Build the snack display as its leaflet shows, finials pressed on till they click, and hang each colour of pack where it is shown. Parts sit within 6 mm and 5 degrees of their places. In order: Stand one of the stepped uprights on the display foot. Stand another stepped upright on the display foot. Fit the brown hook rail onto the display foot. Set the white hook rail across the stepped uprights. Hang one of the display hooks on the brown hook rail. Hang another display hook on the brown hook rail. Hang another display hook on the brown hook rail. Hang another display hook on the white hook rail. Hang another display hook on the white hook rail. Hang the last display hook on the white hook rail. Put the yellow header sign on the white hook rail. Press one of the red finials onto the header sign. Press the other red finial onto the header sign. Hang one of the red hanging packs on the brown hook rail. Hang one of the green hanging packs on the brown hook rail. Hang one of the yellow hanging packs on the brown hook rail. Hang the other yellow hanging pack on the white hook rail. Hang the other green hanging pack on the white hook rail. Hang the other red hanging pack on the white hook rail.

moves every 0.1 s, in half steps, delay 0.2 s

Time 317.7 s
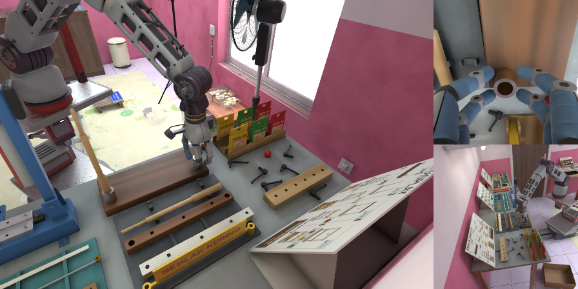C540 R485622386501600500450500587028t518478647i518522646m482522646r482478647e413506419

R466454453482498489500i500499500m500499500r500502500
R459466430475498484500t500506498i500494498m500494498r500507498
R460492407473496484500t500501500i500499500m500499500r500501500
R466514399473496484500i500499500
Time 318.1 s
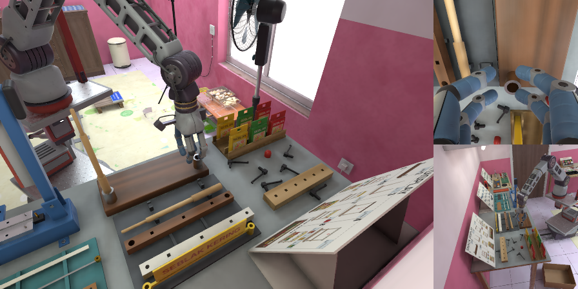C540 R479613377508599489450514586022t518481646i518520646m482519646r482482646e405496419

R476536401479498489500i500501501r500497501
R486546416486500494500
R496548439
R501542462
